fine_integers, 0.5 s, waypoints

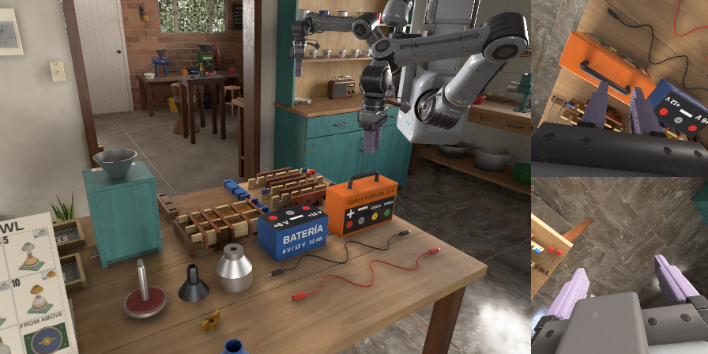R 540 -377 415, 0 0 -100, 0 -100 0, 94. L 290 432 295, -8 -5 -100, 53 84 -8, 32. Base. Camera 507 1533 638, 9 -92 -38, -99 -11 1
53966,-37746,41520,-31412,5,-24,9400,29014,43215,29470,-8601,-29573,1084,3197,0,0,0

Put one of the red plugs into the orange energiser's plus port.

53980,-37740,41510,-31417,6,-21,9400,23496,46251,24084,-16863,-25503,2569,3197,6,9,3
